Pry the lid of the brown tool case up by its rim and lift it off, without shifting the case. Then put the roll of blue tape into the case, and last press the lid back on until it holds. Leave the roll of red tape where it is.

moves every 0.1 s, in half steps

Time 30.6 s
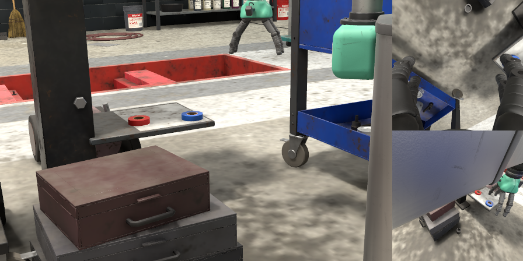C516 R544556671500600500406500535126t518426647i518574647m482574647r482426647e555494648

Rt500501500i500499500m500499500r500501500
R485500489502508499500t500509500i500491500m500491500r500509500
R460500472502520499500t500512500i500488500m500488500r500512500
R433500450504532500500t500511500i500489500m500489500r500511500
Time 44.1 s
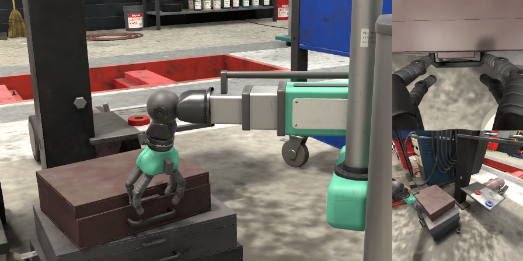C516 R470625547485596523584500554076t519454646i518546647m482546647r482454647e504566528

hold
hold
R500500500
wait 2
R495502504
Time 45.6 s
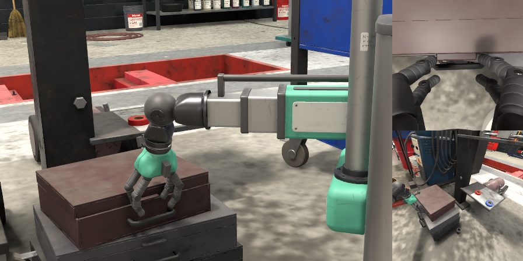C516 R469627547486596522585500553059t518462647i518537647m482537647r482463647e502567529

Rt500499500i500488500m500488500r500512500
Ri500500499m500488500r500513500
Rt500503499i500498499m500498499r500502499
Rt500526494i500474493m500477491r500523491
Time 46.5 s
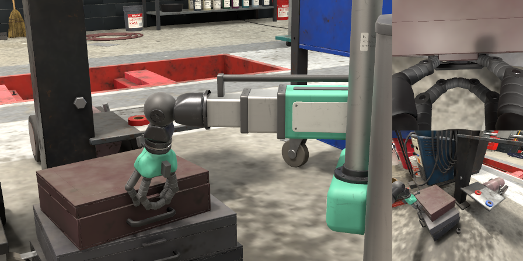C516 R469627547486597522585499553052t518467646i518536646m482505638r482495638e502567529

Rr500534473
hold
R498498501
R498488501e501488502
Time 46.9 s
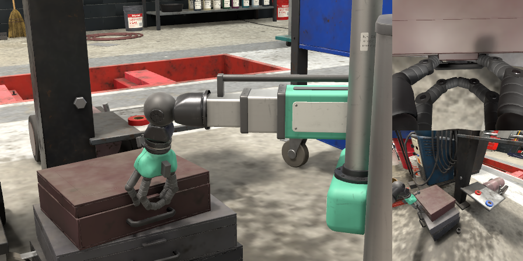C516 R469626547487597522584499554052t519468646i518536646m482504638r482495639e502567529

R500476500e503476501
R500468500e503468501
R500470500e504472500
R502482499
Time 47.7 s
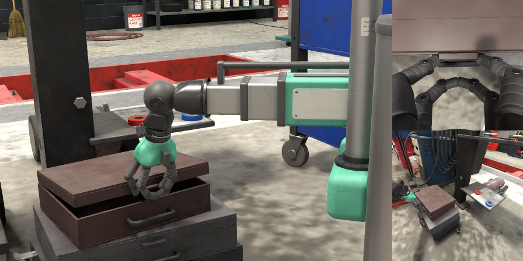C516 R469620548486597522584500554052t519467646i518536646m482504638r482495639e502561529

hold
R500492500
R500480500e501482497
R500466500e501468497
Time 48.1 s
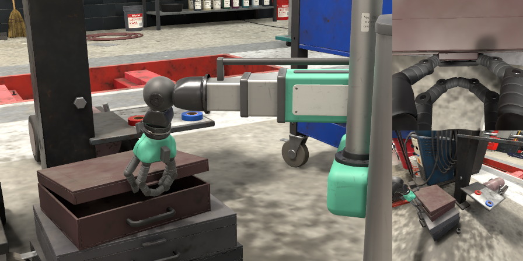C516 R469617548486597522584500554052t519467646i518536646m482504638r482495639e502559529

R499456498e501460497
R502446499e504456494
R502440499e506456493
R500444500e503458497
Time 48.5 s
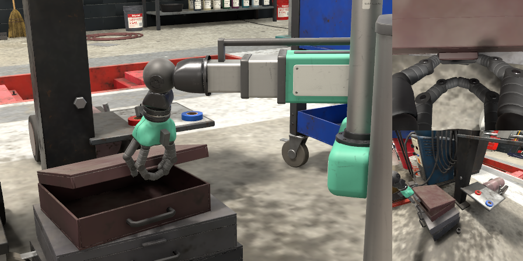C516 R469607548485596523584500554052t519467646i518536646m482504638r482495639e503549528

R500444500e499458498
R500444500e502458499
R500446500t499549474i501434455m500466472e502458499
R500446500i501434455e502458499
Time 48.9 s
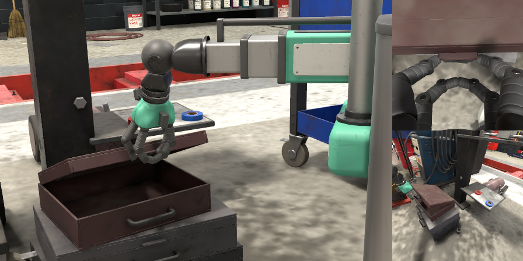C516 R469597548485596523584500554052t518467646i518536646m482504638r482495639e503539529

R502444499i501434455e503458497
R502448499i501434455e502458499
R500456500i501434455e497458503
R500472500i501434455e497474503
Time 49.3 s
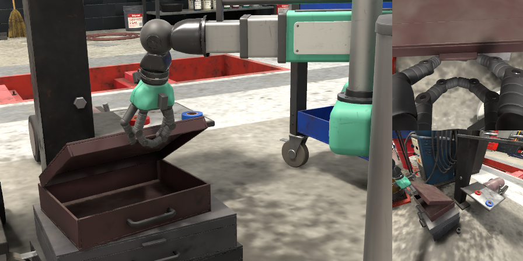C516 R469587548486597522585500553052t518467646i518536646m482504638r482495639e503529529

Ri501434455e500494500
Ri501434455
hold
hold
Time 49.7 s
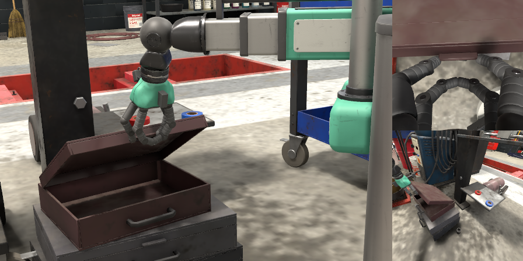C516 R469587547486597522584500554052t518467646i518536646m482504638r482495639e503528529

R490492513512500508500
R481482528524500516500
R478476535527500517500
R474474541527500517500
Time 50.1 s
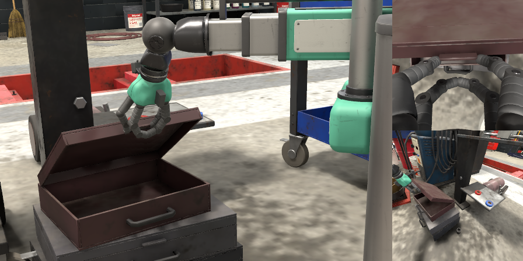C516 R465583554477590537584500554052t517467646i518536646m482504638r482495639e504528527

R471470545528500519500
R471466545528500519500
R473462544527500517500
R471460545527500517500
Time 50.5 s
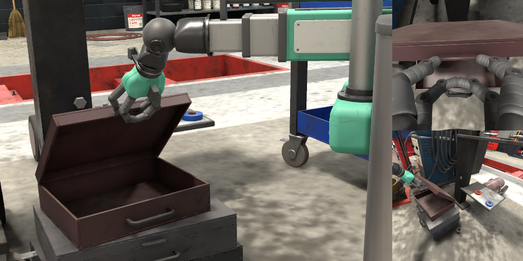C516 R458575564466577554584500554052t517467646i518536646m482504638r482495639e504528527

R469458550525500518500
R465458556524500516500
R461458562523500514500
R460462563521500513500
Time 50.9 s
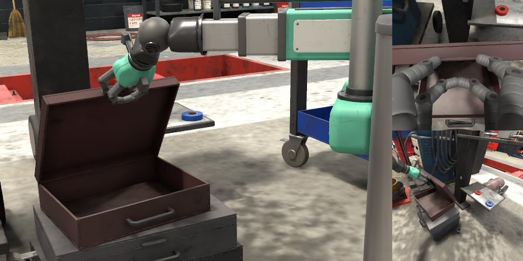C516 R450566578458562566584500554052t517468646i518536646m482504638r482495639e501528531

R460468565517500510500
R457472568515500509500
R456476569512500508500
R456482569509500507500
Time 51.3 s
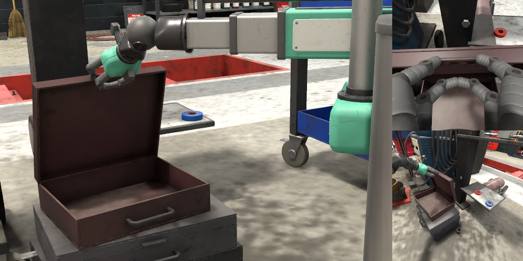C516 R440560593454552572584500554052t518468646i518536646m482504638r482495639e494528541

R456488571506500504500
R456492571505502502500t501548475i500434456m500466473
R461496560
R469498550501500502500
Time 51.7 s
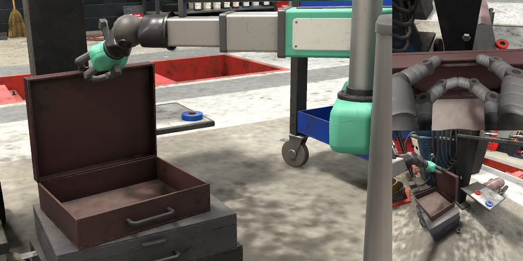C516 R431559607454549573584500553052t519468646i518536646m482504638r482495639e484528553

R473500544
R473500544
R471494543503500503500
R472488542506500504500
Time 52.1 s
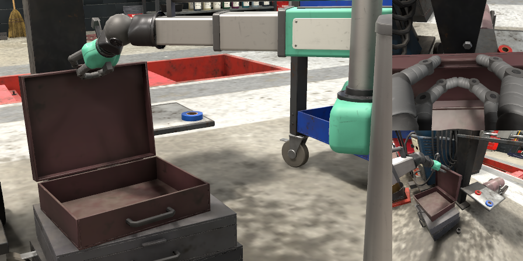C516 R424558617453548574584500554052t518468646i518536646m482504638r482495639e477528561

R473490544
R473496544
R472508542495500498500
R474522541488500492500
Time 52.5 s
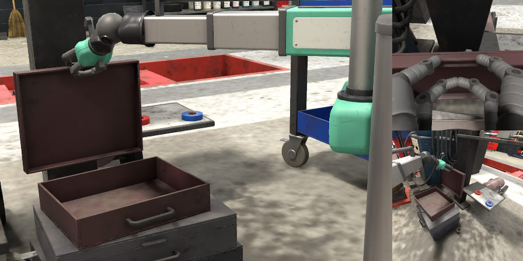C516 R418559627454550573584500554052t519468646i518536646m482504638r482495639e471528571

R474536541482500488500
R476544536478500485500
R480544530476500484500
R488542523474500485500
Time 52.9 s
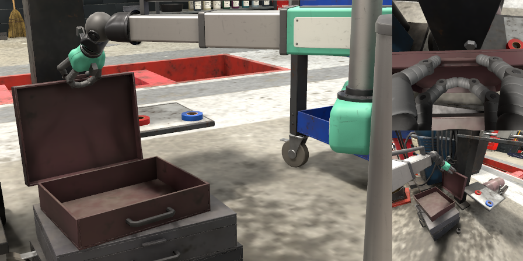C516 R414570635460567563584500553052t519468646i518536646m482504638r482495639e461528583

R493540509474500485500
R497538503477500486500
R500530500482500488500
R500518500487500490500
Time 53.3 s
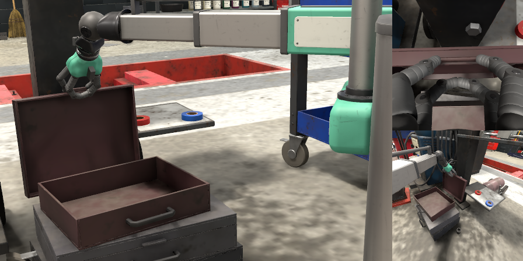C516 R413578635468580550584500554052t519468646i518536646m482504638r482495639e455528592

R499508498
R501502497498500501500
hold
R500496500500500500500
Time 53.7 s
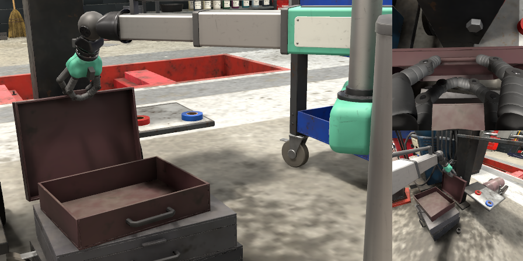C516 R413579635469582549584500554052t519468646i518536646m482504638r482495639e454528593

hold
R500498500
R502504499e502508499
R502514499i501434455e502516499
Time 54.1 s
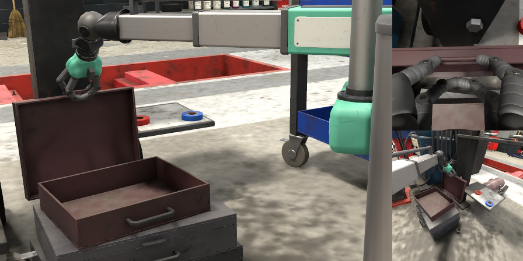C516 R413579635469582548584500554052t519468646i518536646m482504638r482495639e454528593

R500524500e502526499
R500532500e500534500
R500542500e498540501
R502550499e497542503
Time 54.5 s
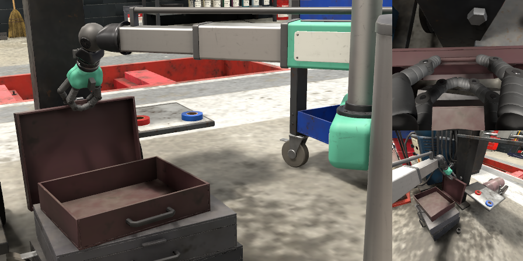C516 R413588635469582548584500554052t519468646i518536646m482504638r482495639e454536594

R501552497e497544503
R499550498e498542501
R500550500e498542501
R500548500e500542500
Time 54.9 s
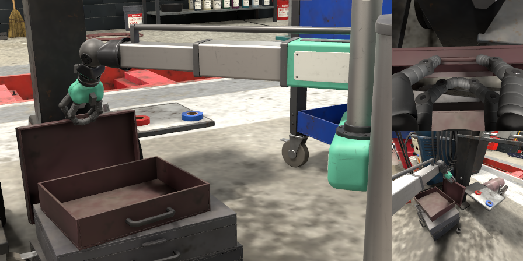C516 R413598635470583547584500554052t519468646i518536646m482504638r482495639e454546594

R502548499e502542499
R502546499e502542499
R500550500e500542500
R499550498i501434455e498542501
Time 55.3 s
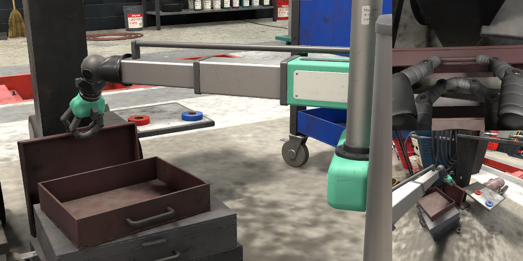C516 R413608635470583547584500554052t519468646i518536646m482504638r482495639e454556594

R499548498i501434455e500542500
R502546499i501434455e502542499
R502548499i501434455e502542499
R500548500i501434455e500542500
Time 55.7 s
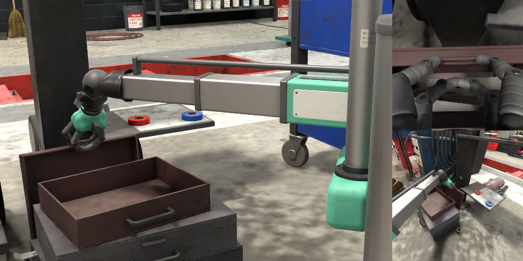C516 R413618635470583547584500554052t519468646i518536646m482504638r482495639e454566594

R500550500i501434455e498542501
R500548500i501434455e500542500
R502548499t500548476i501434455e500542500
R501546497i501434455e501542497
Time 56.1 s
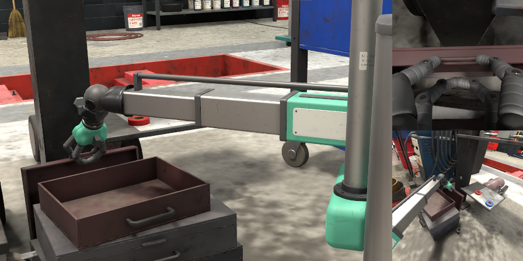C516 R413628635470583547584500554052t519468646i518536646m482504638r482495639e454576594

R499540498i501434455e502542495
R500530500i502434454e504536494
R500516500i502434454e502522499
R502504499i502434455e500508500
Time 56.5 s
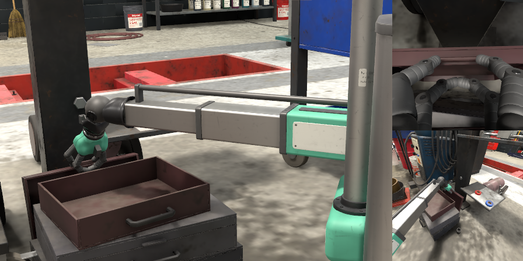C516 R413633635469582549584500554052t519467646i518536646m482504638r482495639e454583593

Ri502435456e500502500
Ri502435455
Ri502435455
Ri502435455
R499502503i502435455
R495502509t499549475i502435455
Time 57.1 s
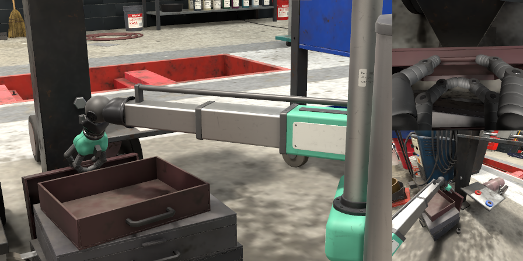C516 R413633635469582549584500554052t519467646i518535646m482504638r482495639e454583593

R490502517i502435455
R482504529497500499500i502435455
R475508539495500498500i502435455
R473510544494500496500i502435456
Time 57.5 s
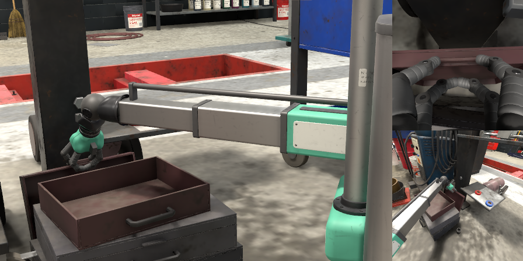C516 R408634642470583547585500553052t518467646i518535646m482504638r482495639e450583600

R473510544493500494500t501549476i502435456
R475510539493500494500i502435455
R480510530494500496500i502435455
R487508521494500496500i502435456
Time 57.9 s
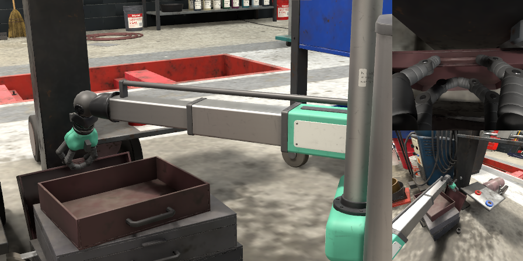C516 R404636650473586543584500553052t519467646i518535646m482504638r482495639e442583610

R492506512495500498500i502435456
R496504506i502435455
Ri502435456
Ri502435456
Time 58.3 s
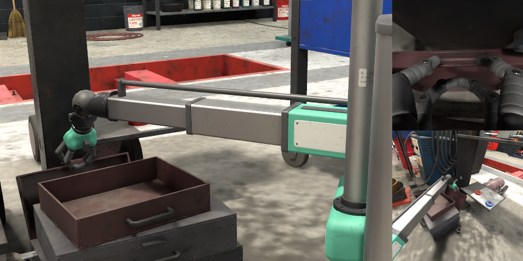C516 R403637650473587542584500554052t519467646i518535646m482504638r482495639e441583612

Ri502435455
R499504503t500539485i502445472m500472481r500528481
Rt500514497i501478495m500489495r500511495
Rt500499500i500500501m500500501r500500501
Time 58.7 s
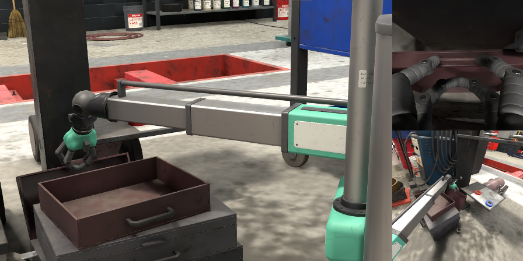C516 R403637651473587542584500554054t519466646i518536646m482505640r482495640e441584612

Rt500498500i500502500m500501500r500499500
Rt500497500i500503500m500502499r500498499
Rt500497500i500503500m500503499r500497499
Rt500488500i500511500m500524505r500476505
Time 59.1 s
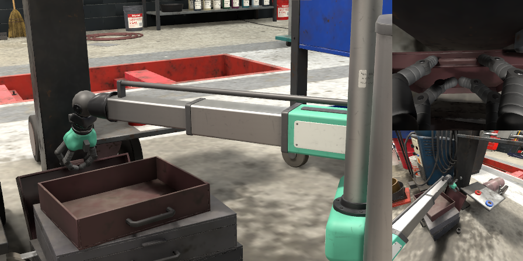C516 R403637651473587542585500553062t519461646i518540646m482509640r482491640e441584612

Rt500487500i500512500m500533506r500467506
Rt500493500i500507500m500530505r500470505
Rt500501500i500501500m500519502r500482502
Ri500497500r500491501
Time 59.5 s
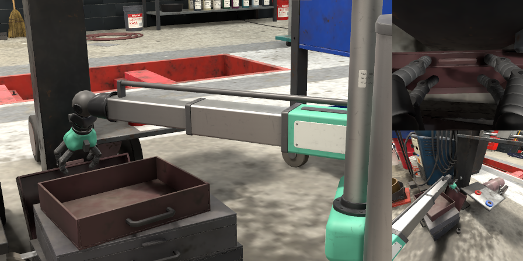C516 R403637651473587542585500553079t519453646i518548646m482543646r482458647e441584612

hold
Rm500502500
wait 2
R501492497505500502500t500492500i500507500m500509500r500491499
R502486495509500507500t500488500i500511500m500512500r500487499
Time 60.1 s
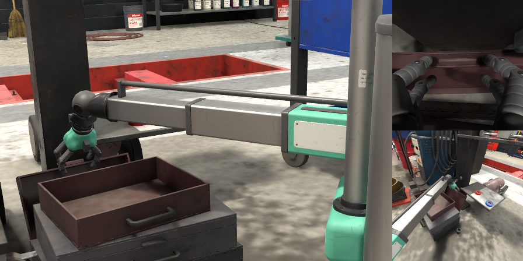C516 R403636651473586543585500553079t519452646i518547647m482547647r482453647e441584611

R507484491512500508500i500510500r500489500
R511486485511500506500
R513488479509500505500m500502500
R513492479506500504500
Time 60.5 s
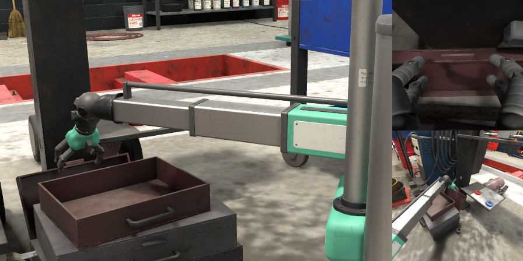C516 R405633648468581550584500554098t519442646i518557647m482557646r482442647e446583605

R510496483
R506498489
hold
hold
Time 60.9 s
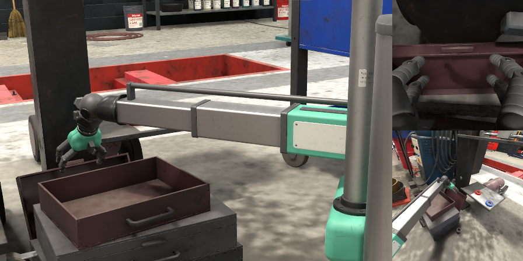C516 R406633645468580551585500553099t519442646i518557647m482557647r482442647e448583602

R500500500
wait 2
R500490500e502490499
R500474500e502474499
R500458500e503462497
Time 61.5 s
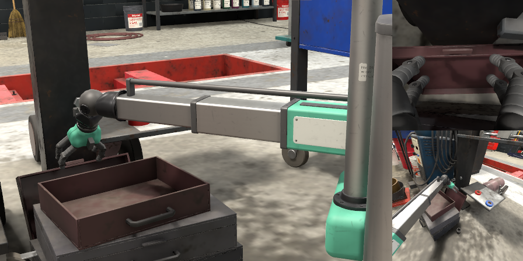C516 R406629645468580551585500553099t519442646i518557647m482557647r482442647e448581602

R500448500e505456496
R500446500e504456494
R500450500e503458497
R500458500e499458503
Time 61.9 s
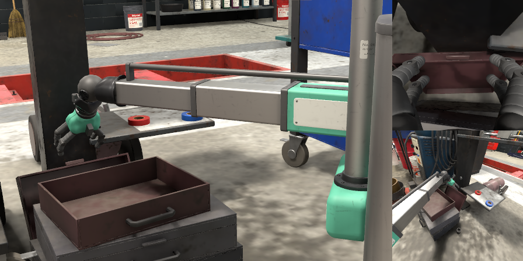C516 R406618645468579551585500553099t519442646i518557647m482557647r482442647e448571601

R500476500e499472503
hold
hold
hold
